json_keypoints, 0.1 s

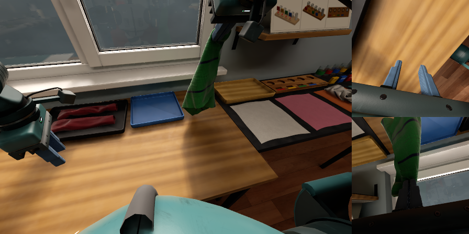R 484 -207 366, 72 -1 -69, 0 100 0, 2. L 344 238 151, -1 0 -100, -94 -35 0, 36. Base. Head -11 43. Camera 110 -16 443, 72 -15 -68, -20 -98 0
{"right": {"points": [397.8, -206.5, 449.4, 484.4, -218.1, 366.4, 484.5, -196.1, 366.4]}, "left": {"points": [344.2, 237.6, 270.9, 317.5, 228.5, 151.0, 369.6, 247.7, 150.8]}, "base": [0.0, 0.0, 0.000], "head": [-0.200, 0.749]}

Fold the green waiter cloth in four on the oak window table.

{"right": {"points": [380.9, -193.6, 471.4, 473.1, -204.7, 394.9, 473.2, -184.7, 394.7]}, "left": {"points": [344.4, 237.6, 271.1, 317.6, 228.4, 151.2, 369.8, 247.6, 151.0]}, "head": [-0.202, 0.749]}
